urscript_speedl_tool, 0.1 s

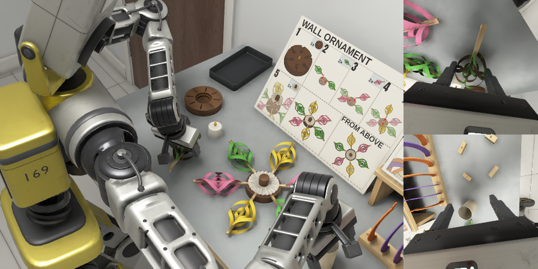R 264 841 523, 33 94 -1, -74 25 -62, 84. L -41 928 904, 19 91 36, -88 0 47, 63. Base. Camera 974, 0 70 72, 100 0 0

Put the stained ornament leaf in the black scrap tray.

speedl(in_tool([0.000, 0.000, 0.000, 0.00, 0.00, 0.00]), a=5) # right
rq_move(61) # right
speedl(in_tool([-0.131, 0.008, -0.068, 0.08, 0.08, 0.06]), a=5) # left
rq_move(121) # left
set_base([0.000, 0.000, 0.00])
